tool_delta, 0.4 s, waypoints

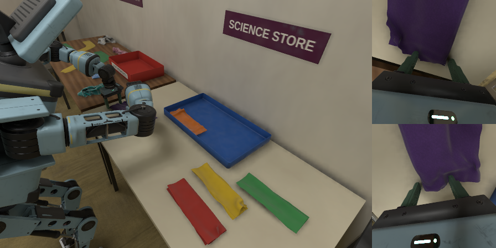R -233 698 898, 0 100 0, 68 -1 74, 68. L -421 697 1073, 1 100 -1, -69 0 -72, 73. Base. Camera 714, 1 62 79, 100 -2 0

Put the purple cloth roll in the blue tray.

R500500501499500500497 L500501502500500500494
